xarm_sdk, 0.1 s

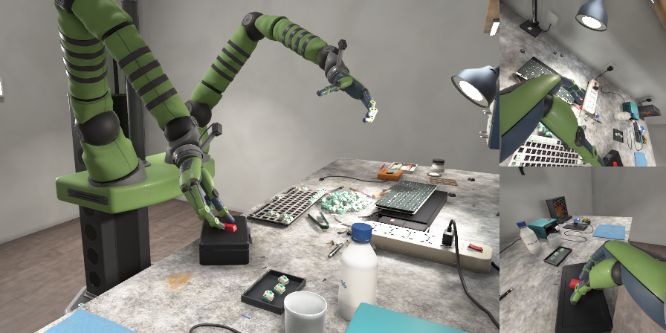R 591 -368 60, 60 10 -80, 21 -98 3, 16, tips 16 17 147, 15 63 144, 6 32 80. L 709 33 280, 3 -91 -42, -87 -23 43, 118, tips 15 27 141, 23 -110 144, 6 -110 144. Camera 1005 -985 345, -48 85 -22, 87 50 1
right.set_servo_cartesian([591.1, -368.0, 60.0, 177.6, -37.2, 13.8])
right.set_gripper_position(117)
right.move_thumb(16.4, 16.5, 146.6)
right.move_index(15.4, 63.3, 143.5)
right.move_middle(6.0, 32.3, 80.0)
left.set_servo_cartesian([709.5, 32.9, 279.6, 134.3, -53.1, -36.1])
left.set_gripper_position(850)
left.move_thumb(15.1, 27.5, 140.9)
left.move_index(23.2, -110.2, 143.8)
left.move_middle(6.1, -110.3, 143.7)

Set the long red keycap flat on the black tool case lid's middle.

right.set_servo_cartesian([590.9, -367.3, 58.8, 177.5, -37.1, 13.9])
right.set_gripper_position(112)
right.move_thumb(12.0, 15.2, 145.5)
right.move_index(15.3, 62.9, 143.5)
right.move_middle(5.9, 33.5, 81.2)
left.set_servo_cartesian([709.5, 33.0, 279.7, 134.3, -53.2, -36.1])
